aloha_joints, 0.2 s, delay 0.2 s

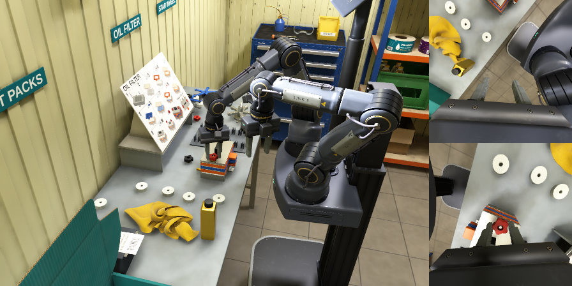R joints -61 51 -32 87 10 60 97, 421 77 112, 0 0 -100, 92 40 0, 35. L joints -22 -21 -7 114 -22 92 -45, 251 270 280, 1 0 -100, -87 -49 -1, 52. Torso joints 512. Base. Camera 244 1238 918, 12 -83 -54, -99 -16 2
[-0.383, -0.363, -0.125, 1.994, -0.388, 1.599, -0.780, 0.47, -1.059, 0.882, -0.563, 1.523, 0.171, 1.042, 1.692, 0.31, 0.512, 0.000, 0.000, 0.000]

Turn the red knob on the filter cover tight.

[-0.383, -0.363, -0.125, 1.994, -0.388, 1.599, -0.781, 0.47, -1.183, 0.958, -0.779, 1.529, 0.378, 1.068, 2.444, 0.22, 0.512, 0.000, 0.000, 0.000]
